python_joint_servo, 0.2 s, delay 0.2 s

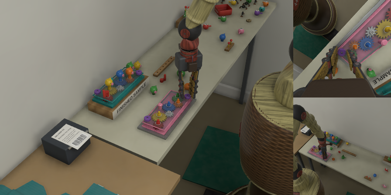R joints 10 2 43 113 3 23 -135, 431 -46 56, -1 0 -100, 85 53 -1, 28. Torso joints 211. Base. Camera 247 1080 931, 23 -75 -62, -96 -28 -2
arm.servo_j([0.182, 0.029, 0.742, 1.965, 0.055, 0.407, -2.361])
arm.gripper.move(0.028)
torso.move(0.211)
base.move(0.000, 0.000, 0.000)

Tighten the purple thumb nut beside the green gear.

arm.servo_j([0.180, 0.029, 0.743, 1.970, 0.046, 0.399, -2.113])
arm.gripper.move(0.016)
